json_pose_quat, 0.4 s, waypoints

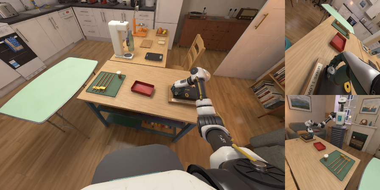R 534 -350 838, 0 -1 -100, 44 90 0, 18, tips 15 29 124, 24 62 125, 6 63 125, -10 42 56, -22 42 51. Base. Head -8 49. Camera 90 -15 1425, 61 -8 -78, -13 -99 0
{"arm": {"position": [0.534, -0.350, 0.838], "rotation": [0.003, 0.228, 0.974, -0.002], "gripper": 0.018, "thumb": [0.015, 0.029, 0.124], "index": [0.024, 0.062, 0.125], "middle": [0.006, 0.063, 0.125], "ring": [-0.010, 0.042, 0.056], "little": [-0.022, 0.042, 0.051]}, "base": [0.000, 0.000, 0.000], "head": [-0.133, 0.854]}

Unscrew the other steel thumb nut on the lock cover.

{"arm": {"position": [0.535, -0.350, 0.839], "rotation": [0.003, 0.037, 0.999, 0.001], "gripper": 0.021, "thumb": [0.015, 0.027, 0.124], "index": [0.024, 0.064, 0.125], "middle": [0.006, 0.066, 0.125]}}
